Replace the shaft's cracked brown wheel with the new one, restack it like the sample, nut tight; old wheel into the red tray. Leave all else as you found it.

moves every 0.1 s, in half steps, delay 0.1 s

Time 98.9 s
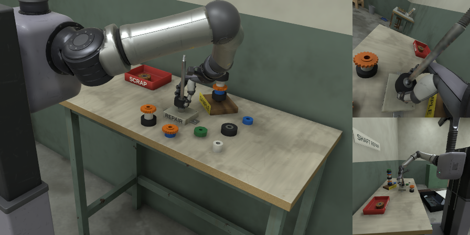C529 R510633521469594487461500592044t513509605i520565605m505565606r491536547e524549447

hold
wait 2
Rt500510500i500496500m500495499
R497498501t500503500i500499500m500498500
Rt500499500i500501500m500501500
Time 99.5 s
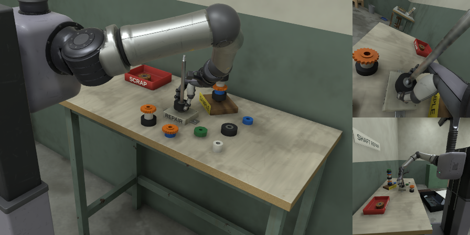C529 R510635521469594487461500592044t513509605i520566606m505565606r491536547e525551448

R503498503t500498500i500502500m500502500
R524482510t500497500i500504500m500504500
R550466514500502500500t500496500i500505500m500504500
R579460503500510500500t500494500i499508500m500509500r500499504
R597466484500522500500t500497500m500507500
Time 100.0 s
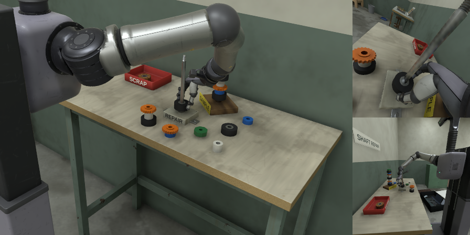C529 R513633522469594487461500592051t513505605i521570606m506569606r491536547e525551448

R615480467500532500500r500500505
R626494458500538500500t500501500r501499505
R636508461498542499500
R637518469498544499500r500499503
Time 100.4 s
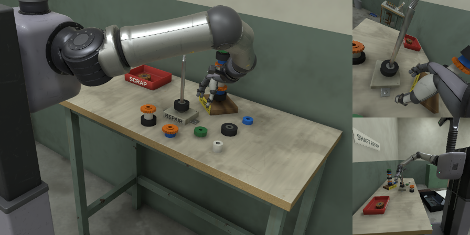C529 R530630519467594492475500597061t513502605i520576606m506576606r491535552e525552443

R639530483498544499500
R634536493501542498500
R619538501501538498500
R595534504501530498500
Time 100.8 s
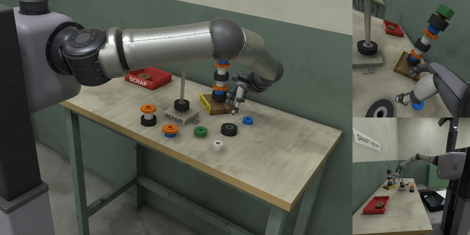C529 R552633515465594499498500600060t513503605i520576606m506576606r491534555e526558444

R559522506501520498500
R530510503
hold
R502500501
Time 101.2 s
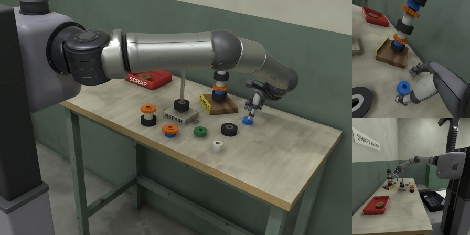C529 R565638516466594504511500599060t513503605i520576606m506576606r491534555e527565450

hold
hold
R497512501t500503500i500497500m500496500
R496526501t500504500i500496500m500495500
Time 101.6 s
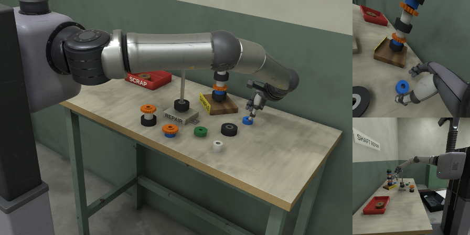C529 R565638516466594504512500599060t513503605i520576606m506576606r491534555e527566450

R496532499m500495500
R498530499t499503500i500496500
R498520499t499500500i501500500
Rt500505500i500498500m500497499r500500499
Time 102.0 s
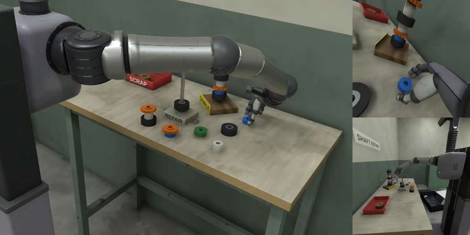C529 R565643516466594504512500599051t513507605i520571606m506570606r491534555e527569451

Rt500500499i500501500m500499500r501500500
Rt500504500i500498500m500497500
Rt500509499i500494499m500495499r500500498
Rt500501500i500499500m499500500r500500501
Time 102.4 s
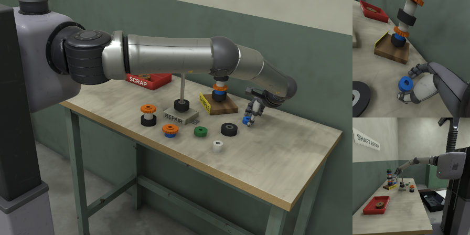C529 R565644516466594504512500599047t513510604i520570606m506569605r492534555e526570452

Rt500502500i500497500m499497500
R498498499t500508500i500491500m500489501
Rt500511500i500488500
Rt500511500i500488500m500488500
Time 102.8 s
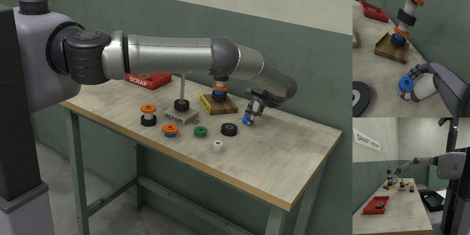C529 R565644516466594504512500599033t513517604i520563605m506562605r492534556e526570452

Rt500501499i500499499m499500499
Rt501506498i499499499m499499498r500500498
R498494499t501511497i499497498m499498498
R496460501t501507499i499498500m500499500r500500497
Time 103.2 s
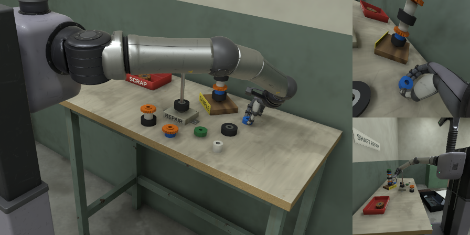C529 R565644516466594504512500599027t513520604i520560605m505559605r492534555e526570452

R489420501i500496499m500497500
R468390503500492500500r500500498
R442380505500482500500t500506499i500494499m500496499r500500498
R419380506500472500500t500508498m500496499r500500498
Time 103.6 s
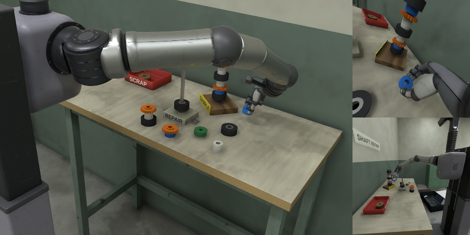C529 R563633516466594503510500599027t513520604i520560605m505559605r492534552e527563449

R403386508500468500500t500509498r500500498
R397388508500464500500t501511498i499494499m500496499r500500498e485434460
R393390509499464502500r500500498e482438465
R391390508499464502500i499493499m500495499r500500498
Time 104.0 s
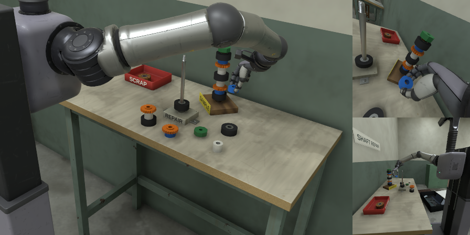C529 R549615517466594498493500600026t512520604i520559605m505559605r492534550e525549442

R390390510500464500500r500501498
R390390510500464500500
R393394509500466500500
R393412509498470499500
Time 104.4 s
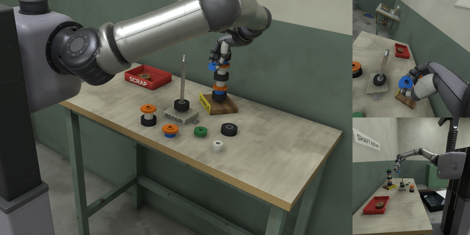C529 R532597519468594491474500596026t512520604i520559605m505558605r492535547e521540438

R397436508498476499500r499501499
R401468507499484502500
R414492507t501509498i499495499m500496499
R438502504t501507499m500497499
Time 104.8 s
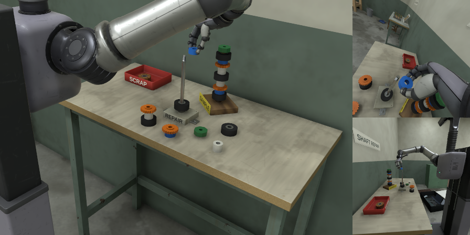C529 R516588520469594487462500592026t512520604i520559606m505558605r491536547e518533437

R466504502
R485502502500500500500r500500501
Rt501508498
hold
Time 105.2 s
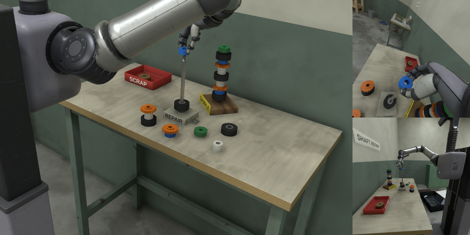C529 R510589521469594487461500592026t512520605i520559605m505558605r491536547e517532437

hold
hold
R500502500
R500506500
R500514500
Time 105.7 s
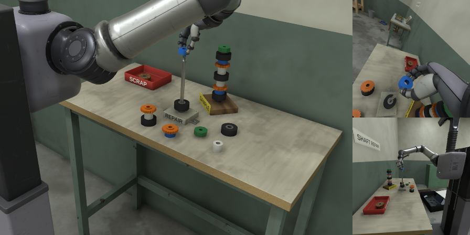C529 R510589521469594487461500592026t512520604i520559606m505558605r491536547e517532437

R499522502
R497534501
R497548501
R498574499
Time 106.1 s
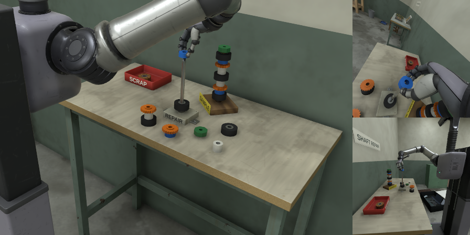C529 R511592521469594487461500592026t512520604i520559606m505558605r491536547e517533437

R498598499
R498616499
R497624501
R497624501
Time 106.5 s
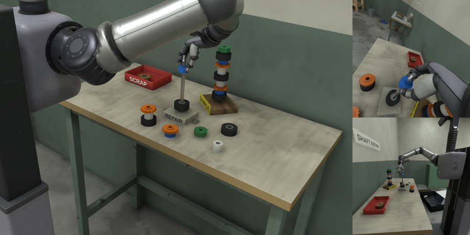C529 R511606521468594486461500592026t512520604i520559605m505558605r491536547e520538440

R498620499
R498600499
R498574499
R497544501
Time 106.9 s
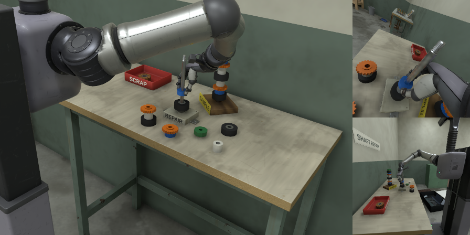C529 R511625521468594486461500592026t512520604i520559605m505558605r491536547e524546445

hold
hold
hold
R498500499
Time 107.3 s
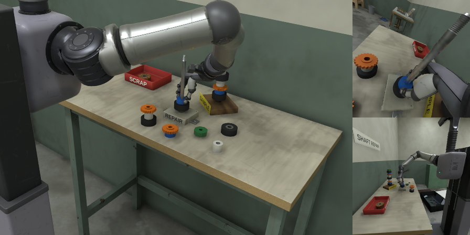C529 R511630521469594487461500592026t513520604i520559605m505558605r491536547e524549446

hold
Rt500506499i499497499m500499500
Rt500502500i500499500
R498498499t500499500i500501500m500501500
Rt500498500i500502500m500502500
R499496502t500497500i500503500m500504500
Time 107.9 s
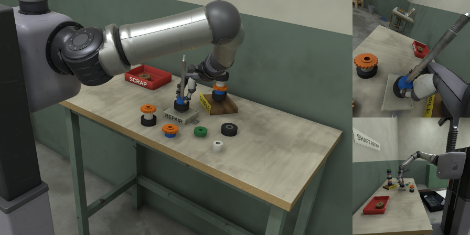C529 R511630521469594487461500592028t512518605i520560606m505558605r491536547e524549446

R507468504t500496500i500504500m500505500
R514434509t500489500i500512500m500513500r500499503
R514398509500496500500t500487500i500513500m500514500r501498505
R508374507500494500500r501498506
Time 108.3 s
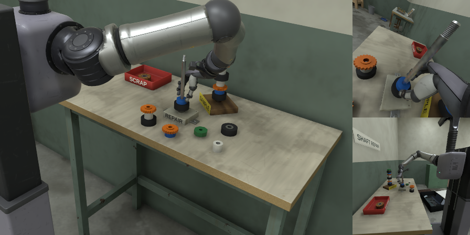C529 R512627521469594487461500592039t512513605i520565606m505565605r491536548e524547445

R501362503500492500500
R494356498500490500500r500500503
R478360489500488500500
R458368481500486500500e476454463
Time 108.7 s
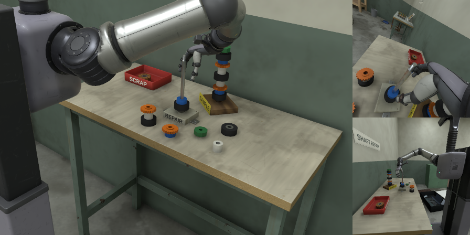C529 R513606522469594486458500591059t512503605i520575606m505575605r492534554e521539442

R428394467498488499500r500500501e476460451
R404426453498488499500
R387470446500488500500
R383510445500488500500
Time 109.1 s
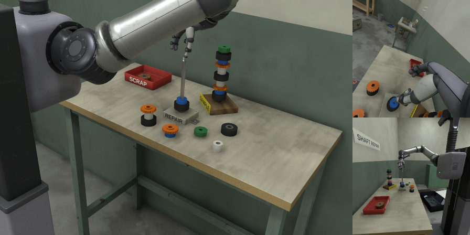C529 R504588518470594483452500588060t512503604i520575606m505575605r492534555e517532435

R400556452500488500500
R421592463500488500500
R448618478499488502500
R470634489499488502500
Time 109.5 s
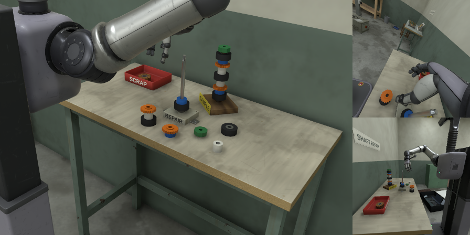C529 R488594510472594482446500584060t512503604i520575606m505575605r492534556e516531430

R485640495500488500500
R492640498500490500500
R494620498500492500500
R496594499500494500500
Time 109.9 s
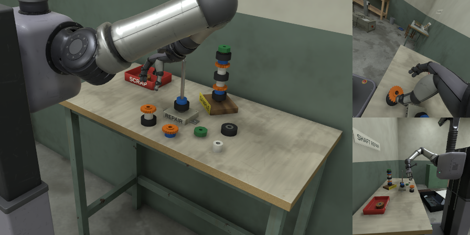C529 R484616509472594480441500580060t512503604i520575606m505575605r492534556e520538437

R498558499
hold
hold
hold
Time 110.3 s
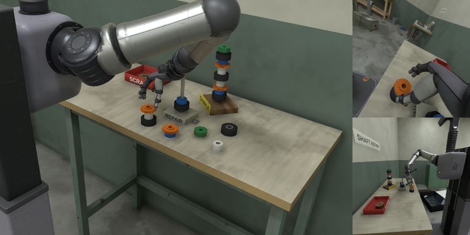C529 R484628509473594479439500579060t512503604i520575606m505575605r492534556e523544442

hold
R497514501
R497528501
R497536501
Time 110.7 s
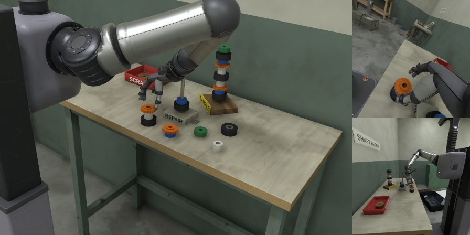C529 R484629509473594479439500579060t512503604i520575606m505575605r492534556e523544442

R498532499
R498522499
hold
hold
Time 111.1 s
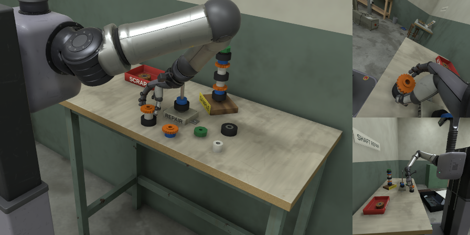C529 R484634508473594479439500579060t512503604i520575606m505575605r492534556e524547444

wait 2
Rt500508500i500493500m500492500
R497496501t500512500i500489500m500488500
Rt500512500i500489500m500488500
R498498499t500511500i500490500
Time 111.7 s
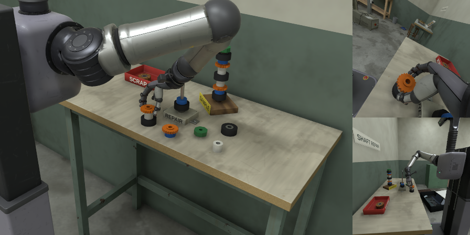C529 R484634509473594479439500579048t512509605i520569606m505569605r492534556e524548445

Rt501502500i500500499m500500499
R498494499t501507499i499499499m500499499r500500498
R499462502t502512498i499497499m500496498
R503422503i499495500m500495499r500500497
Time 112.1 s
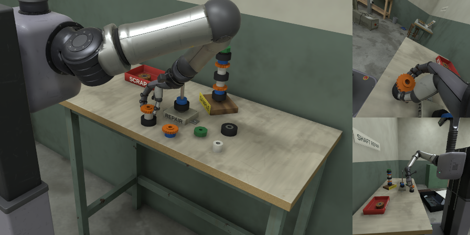C529 R484634508473594479439500579044t512510605i520567605m505567605r492534555e524547445

R516388509501506498500t501511499i499492500m500493499
R529372513500514500500r500500498
R542366521500520500500t500511499r500500498
R552366527500526500500r500500498
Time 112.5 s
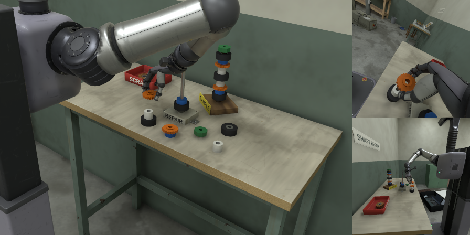C529 R486620510473594480441500581042t513511604i520567606m505566605r492534552e521540439

R558368529500526500500
R560372529500528500500t501513498i500494499m500495499r500500498
R564392530500524500500
R567418533500520500500
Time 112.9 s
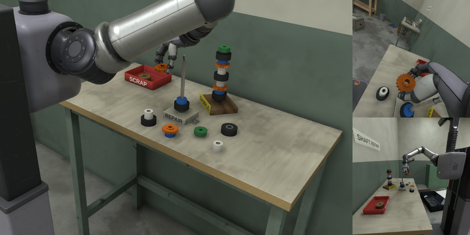C529 R495599514470594484453500588042t512511605i520566606m505565605r492534550e517533432

R570456537t501511499i499492499r500501498
R567486535
R549500526
R527504515
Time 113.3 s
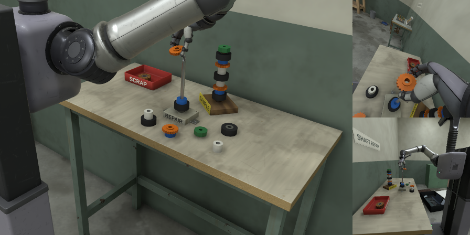C529 R507589519469594487460500592040t512512604i521567605m505563605r492535548e516531435

Rt502511499m500498500r500501499
hold
hold
hold
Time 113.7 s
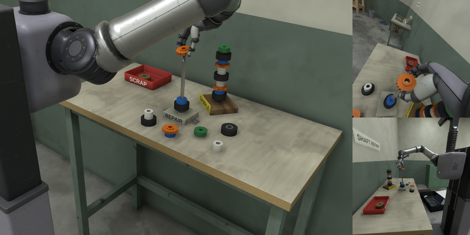C529 R510590521469594487460500592040t512512604i521567605m505563605r492536547e517532437

R500504500
R502508501
R502514501
R502518501
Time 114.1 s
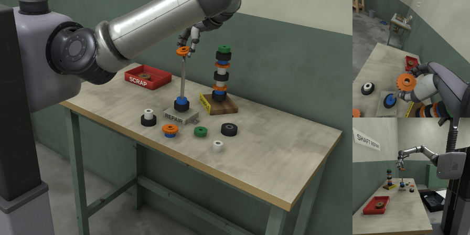C529 R511591521469594487460500592040t512512604i521567605m505563605r492536547e517532437

R500516500
hold
hold
hold
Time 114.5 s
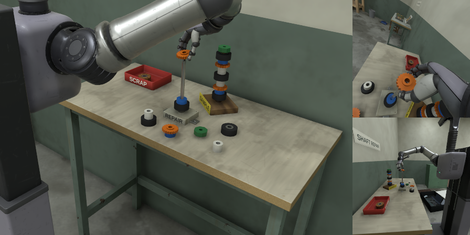C529 R511593521469594487460500592040t512512605i521567605m505563605r492536547e518533437

hold
R497524501
R497552501
R497592501
R499620502
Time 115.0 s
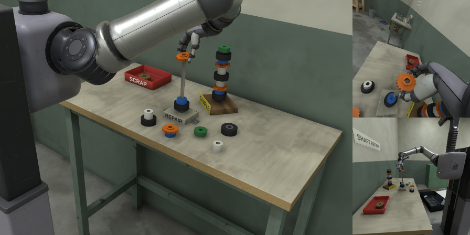C529 R511596521469594487460500592040t512512605i521567605m505563605r492536547e518534438

R499638502
R498640499
R498620499
R498594499
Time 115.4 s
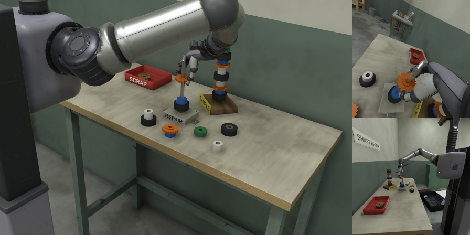C529 R511616521469594486460500592040t513512605i521567605m505563605r492536547e522542442

R497558501
hold
hold
hold
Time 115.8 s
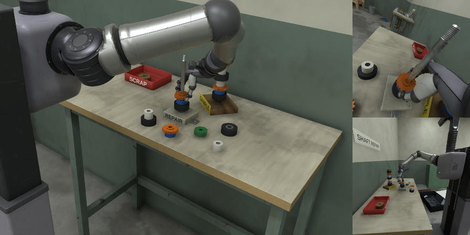C529 R511628521469594486460500592040t513512605i521567605m505563605r492536547e524548445

hold
Rt501508499i498494499
R498498499t500503500i499498500m500499500
Rt500499500i500501500m500501500
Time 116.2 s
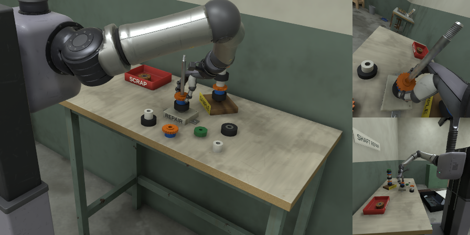C529 R511628521469594487460500592041t513512605i520567605m505563605r492536547e524548445

R499494502t500498500i501502500m500502500
R509466505t500497500i501503500m500504500
R516432509t500496500i500504500m500505500
R516396509500498500500t500494500i499505500m500509500r500499504e489464482
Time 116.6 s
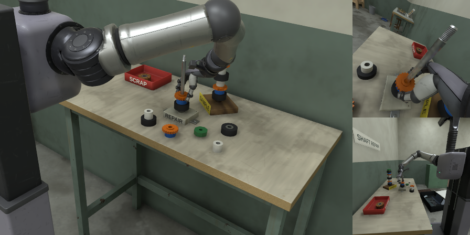C529 R512626521469594487460500592047t513509605i521570605m505566606r492536547e524547445

R509372505500494500500i499503500r500498505
R498358499500492500500t500497500r500498506
R487354494500490500500t500499500r500499505
R465362485498488499500
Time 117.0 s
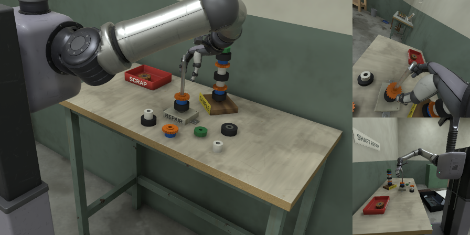C529 R513607522469594486458500591057t513504605i520574605m505574605r492534552e522541442

R441376473498488499500r500500502
R414408461498488499500
R392446450500488500500r500500501
R383496445500488500500
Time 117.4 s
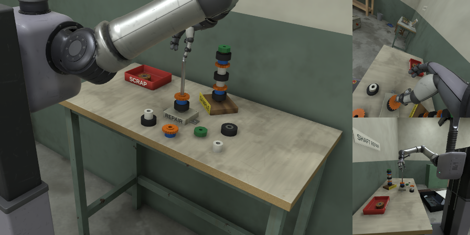C529 R504588518471594484452500588058t513504605i520574605m505574605r492534555e517532436

R388540449499488502500
R410582459499488502500
R436610472499486502500
R461630484500488500500
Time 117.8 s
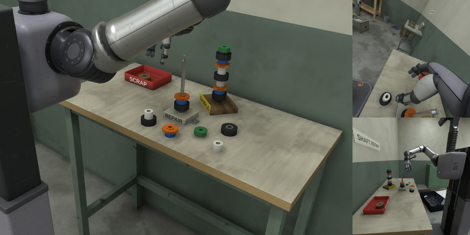C529 R488595510472594482447500585057t513504605i520574605m505574605r492534555e516531430

R480640492500488500500
R490644497500490500500
R494642498500490500500
R498622499500492500500
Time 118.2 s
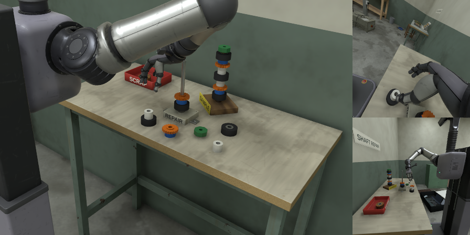C529 R484617509472594480441500581057t513504605i520574605m505574605r492534555e520537436

R498596499
R498560499501496498500
hold
hold
